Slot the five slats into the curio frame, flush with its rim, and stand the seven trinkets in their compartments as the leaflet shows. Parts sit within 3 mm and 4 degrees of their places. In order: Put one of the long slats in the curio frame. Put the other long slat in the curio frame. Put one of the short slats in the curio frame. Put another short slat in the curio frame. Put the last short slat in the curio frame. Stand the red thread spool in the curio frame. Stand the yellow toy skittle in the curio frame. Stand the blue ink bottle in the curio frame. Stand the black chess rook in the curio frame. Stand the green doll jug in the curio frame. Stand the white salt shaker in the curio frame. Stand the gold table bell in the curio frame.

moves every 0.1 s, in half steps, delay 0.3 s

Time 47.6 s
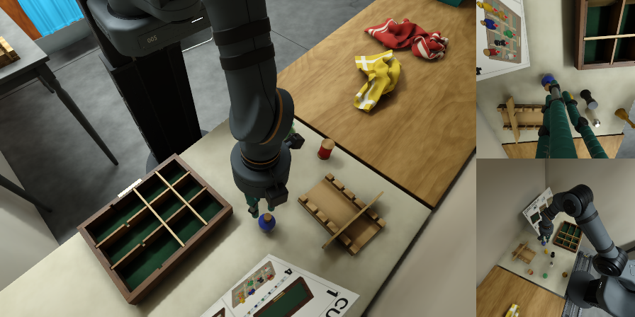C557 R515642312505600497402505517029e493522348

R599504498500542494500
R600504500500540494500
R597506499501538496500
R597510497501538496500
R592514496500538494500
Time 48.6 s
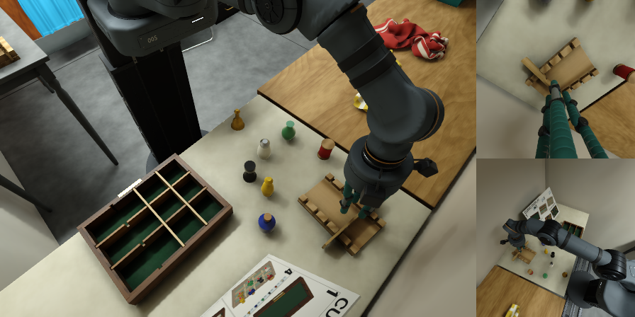C557 R566646312509600495438509578029e520550355

hold
hold
hold
hold
R502512499
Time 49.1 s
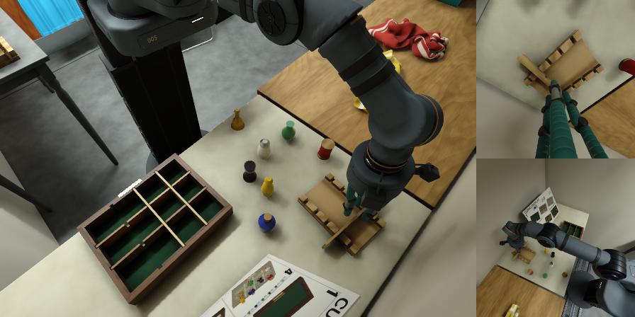C557 R568649312510599494440510579029e522554355

R504524499
R503532497
R503532497
R504528499
R504520499
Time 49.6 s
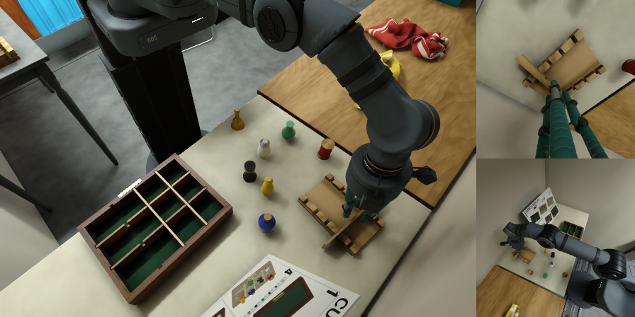C557 R568652312510599495440510579029e522557354

R502512499
R500504500
hold
hold
R500500500500500500471
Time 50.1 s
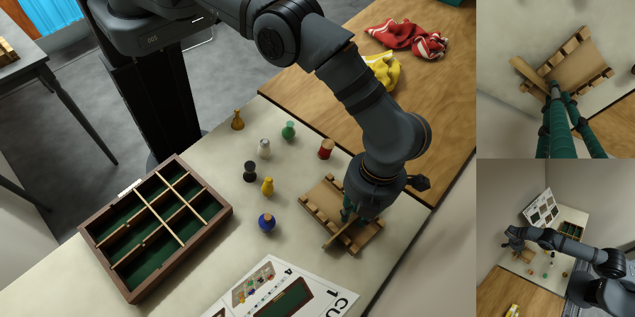C557 R569658311510599495440510579029e522564354

hold
hold
hold
hold
hold
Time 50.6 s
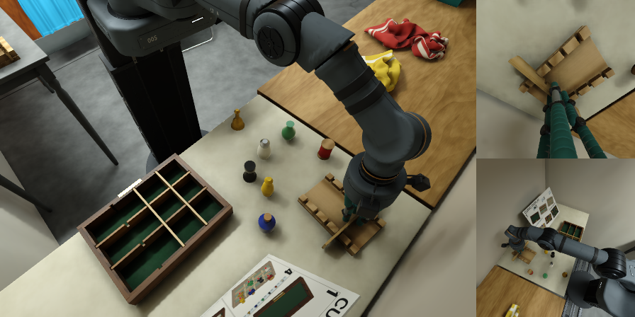C557 R569658311510599494440510579017e522564354

hold
hold
R500496500
R498478501
R492458501500498500500
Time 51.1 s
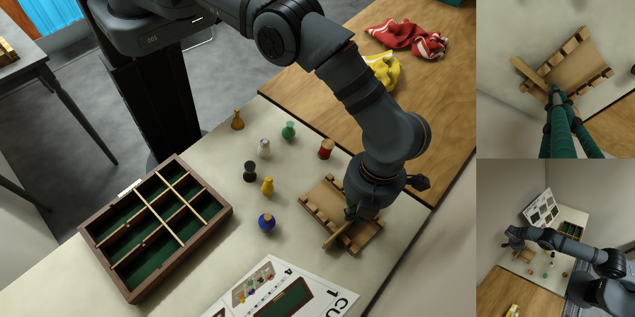C557 R569658311510599495440510579010e522564354

R470440505501492502500
R444434510501488504500
R419442510501480504500
R402456512500474506500
R396468508500470506500
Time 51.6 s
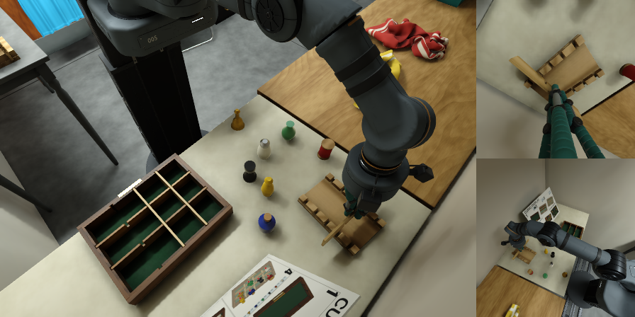C557 R565648312510599494437511577010e521553354

R396474506503468508500
R393478503503468508500
R390480502502466506500
R389484500502464506500
R393486499502464506500
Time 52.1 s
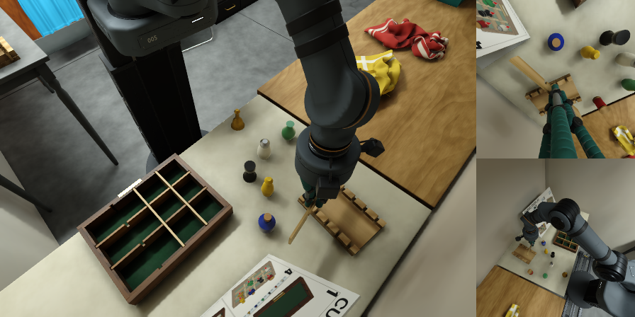C557 R538638314508600496419509558010e508528355

R394490494502462506500
R392492495502462506500
R391494493502462506500
R392494490500460506500
R392496490502458506500
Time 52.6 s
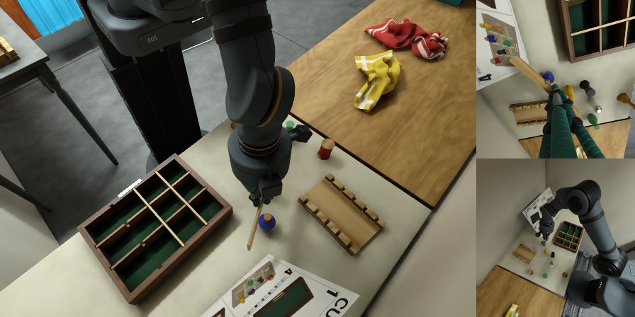C557 R509634313505600498404505527010e491517352

R393498488501458504500
R395500485501458504500
R395502485503456503500
R394506483503456503500
R395508481501454504500
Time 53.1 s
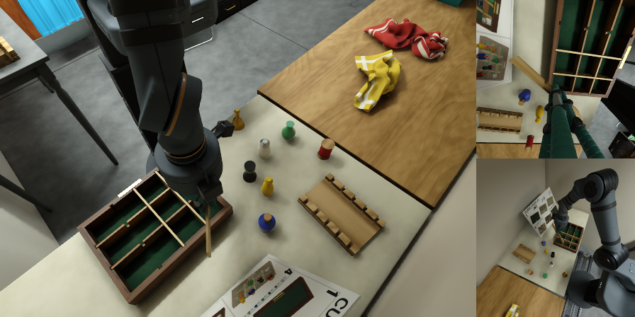C557 R480632310502600499401502488010e473512347

R394514479501454504500
R398518477501456504500
R408528476503458503500
R422538479503464503500
R451538488501478502500
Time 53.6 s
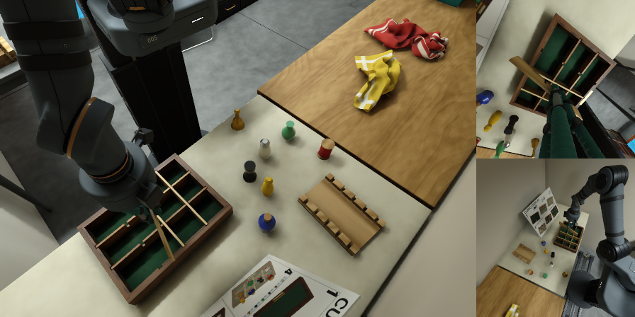C557 R451635305499600502414500449010e454513340

R481532494498490501500
R497520499
R502508499
R500502500
hold
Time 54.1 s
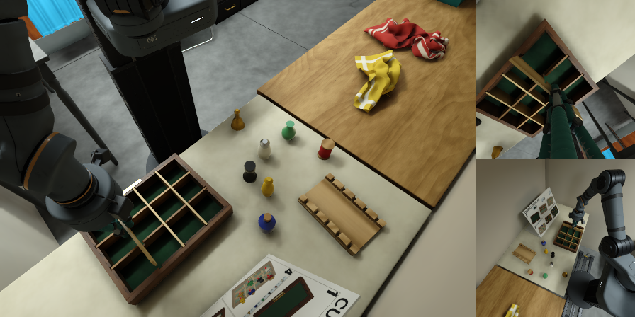C557 R437644301497600503428500430010e442521332

hold
hold
R502514499
R504528499503500501500
R503532497
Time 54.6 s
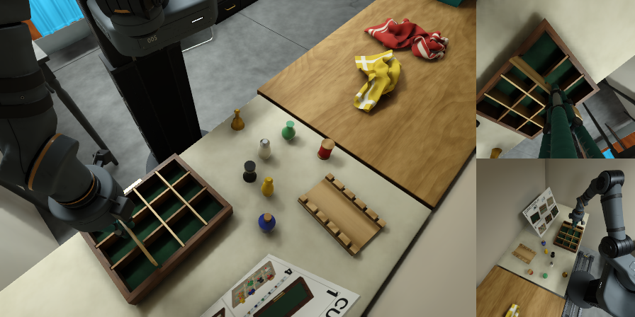C557 R437645301497600502428500431010e442522332

R501532497
R500532500
R499530503
R500528500
R500526500
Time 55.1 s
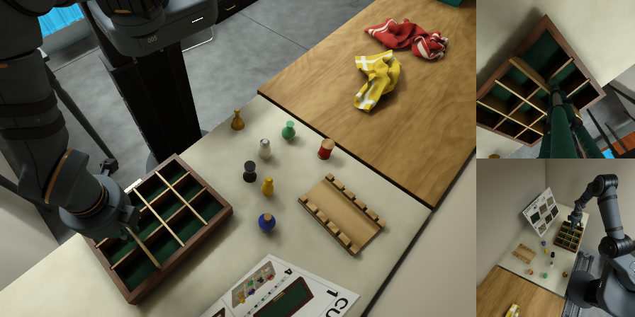C557 R437652301497600504428500430010e443527328

R500516500
R500504500
hold
hold
R500502500500500500540
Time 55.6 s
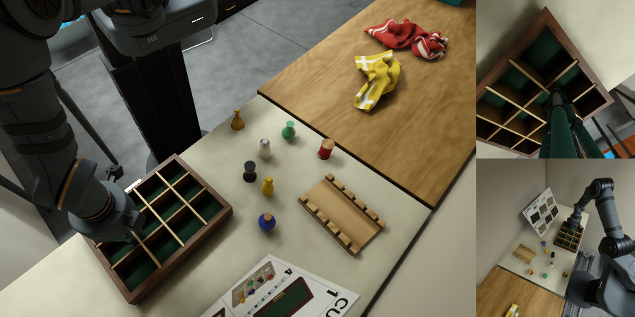C557 R437658301497600504428500431010e442532326

R500502500500500500540
R500502500500500500540
R500500500500500500538
hold
hold
hold
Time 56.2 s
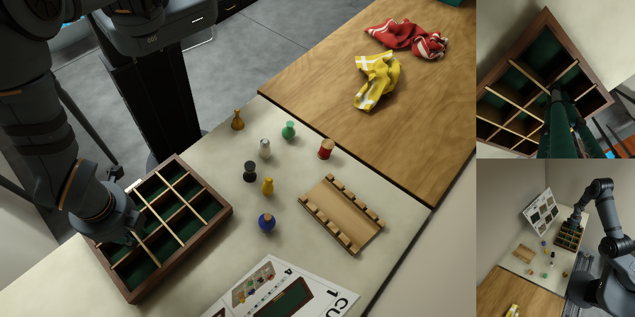C557 R437658301497600504428500431027e442532326

hold
hold
hold
R501488497
R501466497
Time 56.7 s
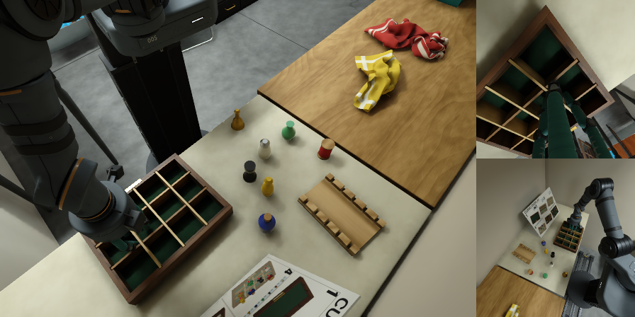C557 R437658301497600504428500431050e442532326

R514444503
R535432515
R563436528500500500500
R585456539500500500500
R597476545
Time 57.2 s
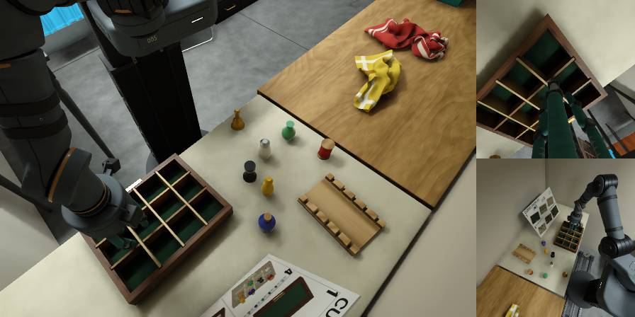C557 R439649301497600503428500431051e443527328

R601486550
R599488549499500498500
R599492549
R601494548
R601496548
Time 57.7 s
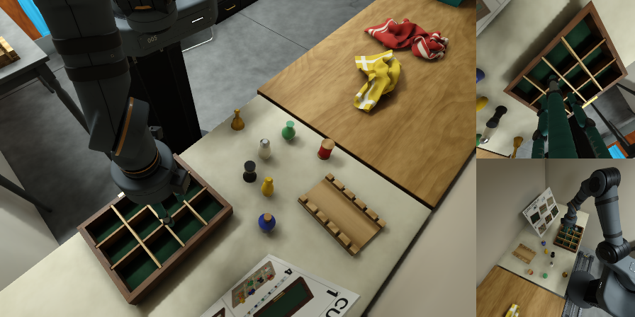C557 R463640313497600502428499431053e460515339

R601496548
R599498549499500498500
R599500549
R599500549
R598500547501500497500
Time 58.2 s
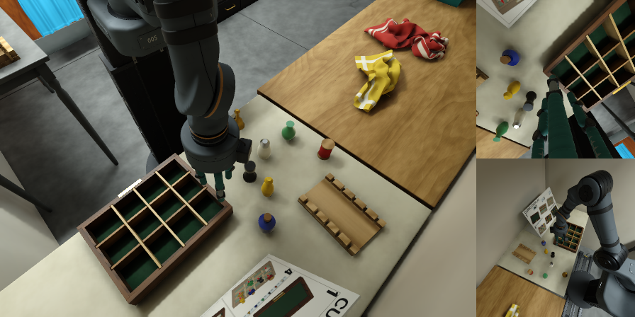C557 R490639326497600502428499431053e481512349

R598502547
R598502547499500498500
R596502546
R596502546
R593504545499498496500
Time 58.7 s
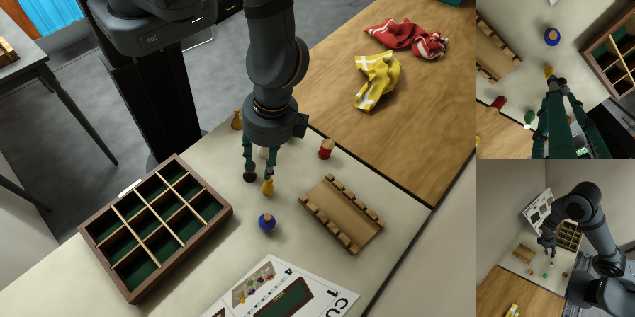C557 R517639339498600502428500431053e499513360

R593506545
R592506543499500498500
R590508542
R585512541499500498500
R568518535
